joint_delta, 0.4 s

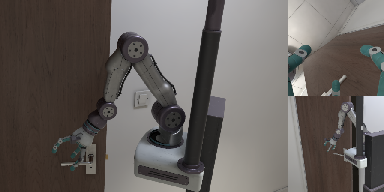R joints -34 25 143 -25 68, 365 207 1127, 49 33 -81, 77 -60 23, 86, tips 0 -50 123, 43 25 123, -43 25 123. Torso joints 820. Camera -112 1035 1741, 24 -90 -36, -96 -28 8

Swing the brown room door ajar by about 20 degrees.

R494502498500502501t500499500i500500500m500500500
